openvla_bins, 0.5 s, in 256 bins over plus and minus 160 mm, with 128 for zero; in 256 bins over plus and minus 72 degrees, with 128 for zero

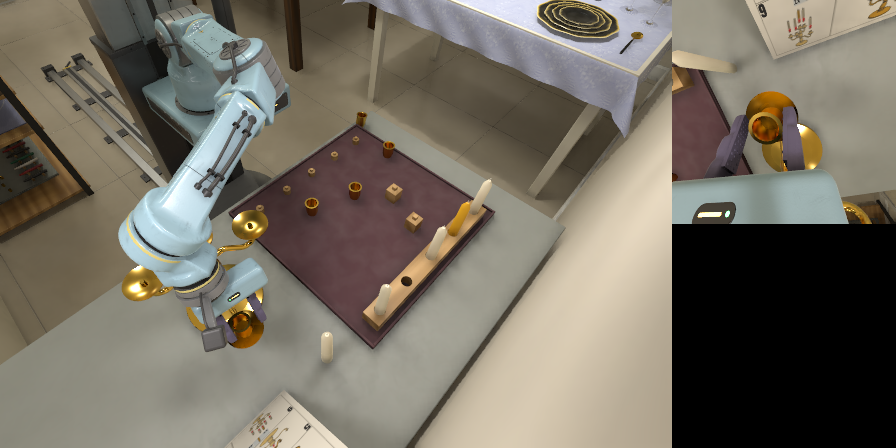R -154 160 541, 26 80 55, -78 50 -37, 40. Camera 684, 2 -58 -82

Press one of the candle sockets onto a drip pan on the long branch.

121 111 116 128 128 128 144
